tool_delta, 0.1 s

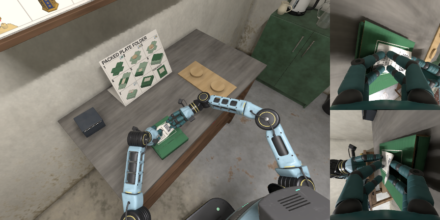R 28 856 487, -81 39 -44, 30 92 25, 17, tips 18 -14 131, 19 19 133, -19 15 132, -19 -13 131. L -48 875 433, 31 82 48, 45 -57 68, 2, tips 19 11 131, 19 -8 130, -19 -7 130, -19 11 131. Base. Camera 1745, 0 83 56, 100 0 0

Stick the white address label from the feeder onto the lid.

R509509474494501499494t500500500i500494498m500500500r500500500 L501490515502499499540t500500500i500459505m500459505r500500499 B500500500
